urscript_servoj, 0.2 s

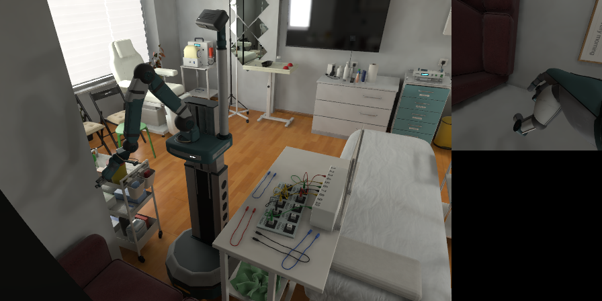R joints 24 26 139 -40 -65, 499 -221 1083, 25 -71 -66, 92 39 -7, 39, tips 15 9 115, 15 84 116, 6 43 74. Torso joints 798. Base. Camera 1196 934 1915, -75 -45 -49, -50 86 -3
servoj([0.4176, 0.4500, 2.4203, -0.7008, -1.1419])
rq_move(150)
set_thumb([0.015, 0.009, 0.115])
set_index([0.015, 0.084, 0.116])
set_middle([0.006, 0.043, 0.074])
set_torso([0.798])
set_base([0.000, 0.000, 0.0000])

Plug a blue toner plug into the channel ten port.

servoj([0.4169, 0.4495, 2.4217, -0.7025, -1.1416])
rq_move(151)
set_middle([0.007, 0.043, 0.074])
set_base([0.002, 0.000, 0.0027])
